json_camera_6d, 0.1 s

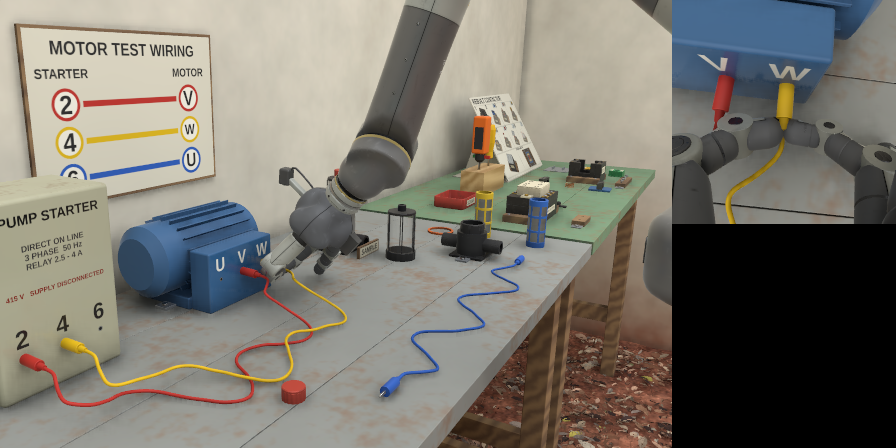R -94 78 1032, -58 65 50, 47 -24 85, 0, tips 0 -13 156, 30 103 173, 0 9 159, -30 102 173. Base. Camera 372, 1 -97 -25
{"arm": {"position": [-0.094, 0.078, 1.032], "rotation": [-0.667, -0.726, 0.167, 0.470, -0.237, 0.850], "gripper": 0.000, "thumb": [0.000, -0.013, 0.156], "index": [0.030, 0.103, 0.173], "middle": [0.000, 0.009, 0.159], "ring": [-0.030, 0.102, 0.173]}, "base": [0.000, 0.000, 0.000]}

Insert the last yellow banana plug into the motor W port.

{"arm": {"position": [-0.090, 0.077, 1.033], "rotation": [-0.668, -0.726, 0.165, 0.469, -0.238, 0.850], "gripper": 0.019, "thumb": [0.000, -0.024, 0.158], "index": [0.030, 0.125, 0.157], "middle": [0.000, 0.022, 0.160], "ring": [-0.030, 0.124, 0.158]}, "base": [0.000, 0.000, 0.000]}
